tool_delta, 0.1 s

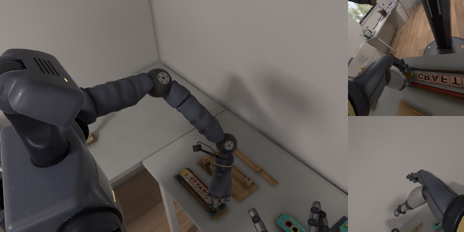R 146 573 332, 9 -3 100, 98 -20 -9, 96, tips 15 -12 123, 21 106 124, 4 106 125, -13 107 122, -28 104 102. L 33 1013 643, -2 100 -5, 33 5 94, 16, tips 16 -31 124, 24 -64 126, 6 -60 125, -10 -42 56, -22 -41 51. Camera 1878, -8 67 74, 99 12 0

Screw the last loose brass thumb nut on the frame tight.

R500500500500500500500 L501499501500503552486t500491497i499507498m500505498r500501500l501501501
